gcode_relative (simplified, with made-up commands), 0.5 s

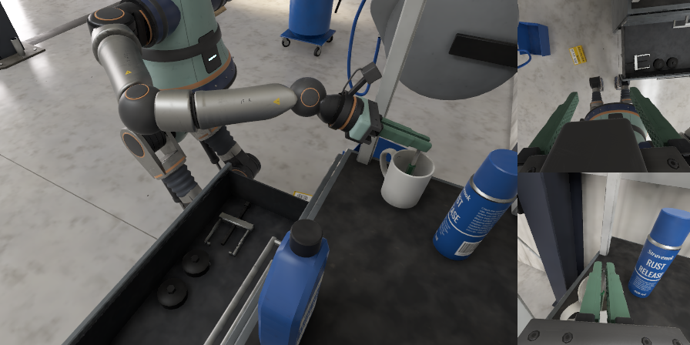R 738 -182 487, 89 32 -32, 34 -94 1, 6. L 409 35 712, 0 0 -100, 0 -100 0, 80. Camera 714 -739 885, -35 61 -71, 87 49 -1

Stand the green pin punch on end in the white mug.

T1 G91 G1 X0.0 Y0.0 Z0.0 A0.0 B0.0 C0.0 S43.6
